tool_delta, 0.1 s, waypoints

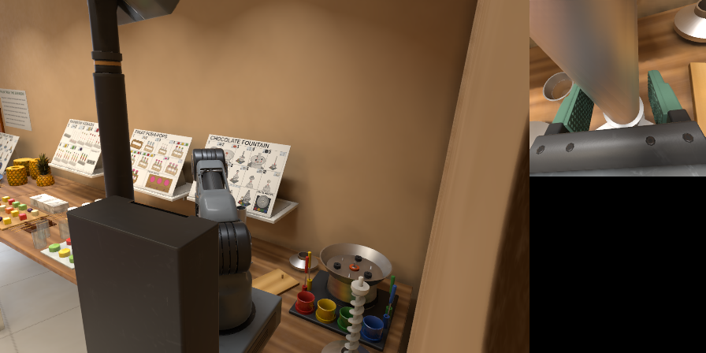R -74 636 1137, 55 34 76, 81 0 -59, 66. Base. Camera 727, 1 28 96, 100 -4 0

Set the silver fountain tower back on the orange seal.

R500500500500500500469 B500500500
